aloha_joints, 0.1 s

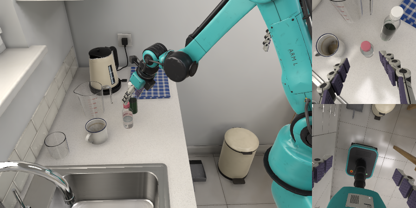R joints -28 18 111 0 90 28, 488 63 361, 0 0 -100, 0 -100 0, 116. L joints 51 34 145 1 61 -2, 423 653 197, 32 37 -87, 75 -66 -1, 64. Torso joints 361. Camera -367 576 779, 79 -2 -62, -3 -100 0
[0.887, 0.601, 2.527, 0.015, 1.060, -0.043, 0.56, -0.484, 0.310, 1.936, 0.000, 1.570, 0.484, 1.00, 0.361]

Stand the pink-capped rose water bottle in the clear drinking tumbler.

[0.876, 0.622, 2.537, 0.002, 1.044, -0.001, 0.53, -0.484, 0.309, 1.936, 0.000, 1.570, 0.484, 1.00, 0.361]
